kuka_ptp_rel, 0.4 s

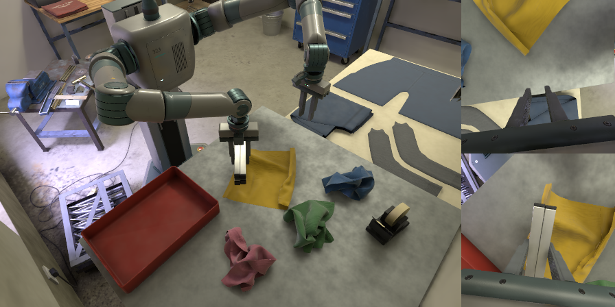R joints 107 24 -112 97 -77 73 -66, 619 -91 81, 1 0 -100, 72 70 1, 41. L joints 115 33 -123 90 -68 73 -43, 666 236 118, 0 0 -100, -100 -1 0, 32. Torso joints 659. Base. Camera 1134 -585 887, -51 45 -73, 70 71 -5

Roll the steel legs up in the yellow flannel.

R: PTP_REL {A1 0.97, A2 4.33, A3 -0.47, A4 5.44, A5 -1.36, A6 -0.12, A7 -12.41}
R: GRIP(1.2)
